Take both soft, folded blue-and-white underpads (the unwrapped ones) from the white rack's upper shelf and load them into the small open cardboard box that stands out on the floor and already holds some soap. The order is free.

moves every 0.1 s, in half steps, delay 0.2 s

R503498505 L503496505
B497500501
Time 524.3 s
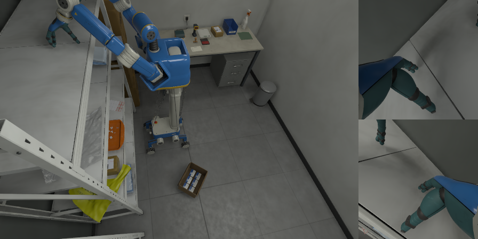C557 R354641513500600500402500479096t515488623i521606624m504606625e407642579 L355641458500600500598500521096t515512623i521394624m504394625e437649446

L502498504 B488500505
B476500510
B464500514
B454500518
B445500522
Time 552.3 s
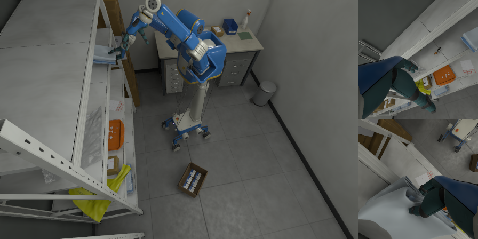C557 R374722540404521483521598504017t514524626i524555626m509557627e433680622 L448641458500600500591500541096t515512623i521394624m504394625e531648463

R531456503e514478504
R547456506e516474505
R565464506
R583474505499502498500
R596484504
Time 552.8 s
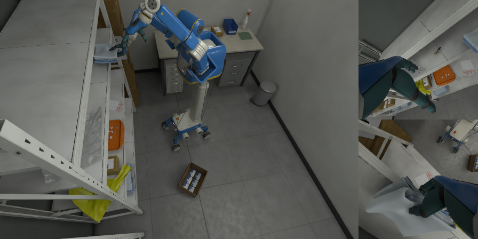C557 R381713541404522483521598504017t514524626i524555626m509557627e436675624 L448641458500600500591500541096t515512623i521394624m504394625e531648463

R600488504501500497500
R602492503503500496500e517476498
R599498502502500495500e516476491
R595514498502500495500e507482484
R582534491501500493500e498490471
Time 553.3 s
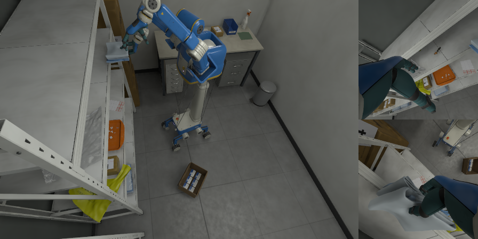C557 R405710541404524484524597504017t514524626i524555626m509557627e440670624 L448641458500600500591500541096t515512623i521394624m504394625e531649463

R568558483501500490500
R558580477502500487500
R547594474502500487500
R537600475502500487500
R527608478501500490500e474534444
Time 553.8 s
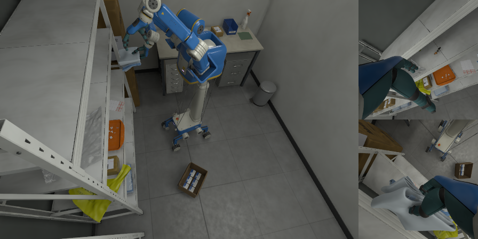C557 R422721538406531484531595505017t514524626i524555626m509557628e438669617 L448641458500600500591500541096t515512623i521394624m504394625e531648463

R519610485501500493500
R512612489501500493500
R508612493
R503610494500500496500
R503602494500498496500 L502498504
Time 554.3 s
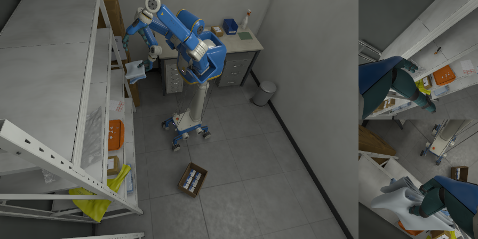C557 R428752533409539486539592506017t514524626i524555626m509557628e430682601 L448641458500600500591500541096t515512623i521394624m504394625e531649463

R503584494e484548467
R504562495
R504536500
R504514503
R504500503499500498500
